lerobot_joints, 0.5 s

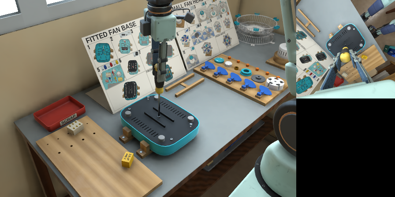R joints 17 19 7 106 -3 55 108, 478 -86 1023, 0 0 -100, -89 45 0, 31. Torso joints 371. Base. Camera -25 461 1469, 57 -57 -59, -71 -70 -1
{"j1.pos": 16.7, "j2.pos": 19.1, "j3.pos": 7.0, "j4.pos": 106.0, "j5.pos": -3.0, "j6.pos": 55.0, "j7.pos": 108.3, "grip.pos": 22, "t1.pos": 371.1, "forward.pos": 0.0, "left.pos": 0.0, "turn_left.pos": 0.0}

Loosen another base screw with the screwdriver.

{"j1.pos": 26.0, "j2.pos": 19.5, "j3.pos": 18.0, "j4.pos": 106.5, "j5.pos": -7.2, "j6.pos": 54.9, "j7.pos": 56.7, "grip.pos": 16, "t1.pos": 371.0, "forward.pos": 0.0, "left.pos": 0.1, "turn_left.pos": 0.0}
